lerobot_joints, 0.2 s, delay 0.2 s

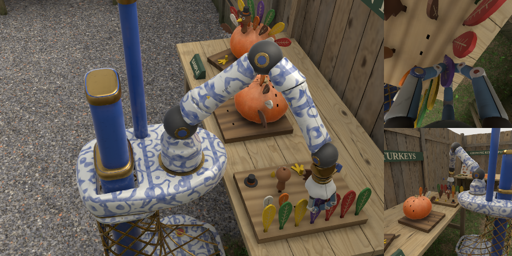R joints 7 40 -35 108 44 39 22, 464 -251 129, 14 0 -99, -1 -100 0, 8, tips 0 -13 146, 10 7 145, -9 7 145. Torso joints 515. Base. Camera -123 -958 1230, 16 72 -68, 98 -22 0
{"j1.pos": 6.6, "j2.pos": 39.6, "j3.pos": -35.4, "j4.pos": 108.3, "j5.pos": 44.1, "j6.pos": 39.0, "j7.pos": 21.5, "grip.pos": 6, "thumb_x.pos": 0.0, "thumb_y.pos": -12.7, "thumb_z.pos": 146.2, "index_x.pos": 10.2, "index_y.pos": 7.0, "index_z.pos": 145.1, "middle_x.pos": -9.3, "middle_y.pos": 6.7, "middle_z.pos": 145.2, "t1.pos": 515.0, "forward.pos": 0.0, "left.pos": 0.0, "turn_left.pos": 0.0}

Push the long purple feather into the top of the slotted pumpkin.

{"j1.pos": 6.0, "j2.pos": 38.6, "j3.pos": -36.1, "j4.pos": 108.3, "j5.pos": 43.1, "j6.pos": 39.8, "j7.pos": 22.4, "grip.pos": 0, "thumb_x.pos": 0.0, "thumb_y.pos": 5.9, "thumb_z.pos": 135.6, "index_x.pos": -10.2, "index_y.pos": -6.0, "index_z.pos": 130.2, "middle_x.pos": 11.3, "middle_y.pos": -6.2, "middle_z.pos": 130.1, "t1.pos": 515.0, "forward.pos": -0.2, "left.pos": 0.1, "turn_left.pos": 0.0}
